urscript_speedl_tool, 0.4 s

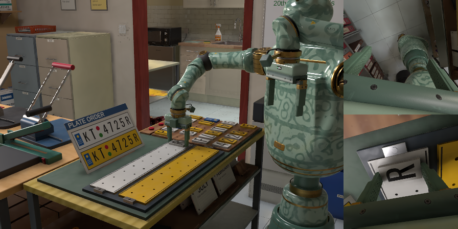R 24 583 1563, 0 100 0, 84 0 -55, 75. L 304 272 1001, 0 100 0, -39 0 92, 110. Base. Camera 629, 0 28 96, 100 1 0

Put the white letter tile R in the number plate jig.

speedl(in_tool([0.000, -0.001, -0.020, -0.01, -0.01, 0.00]), a=5) # right
rq_move(56) # right
speedl(in_tool([0.000, 0.000, 0.000, 0.00, 0.00, 0.00]), a=5) # left
rq_move(0) # left
set_base([0.000, 0.000, 0.000])
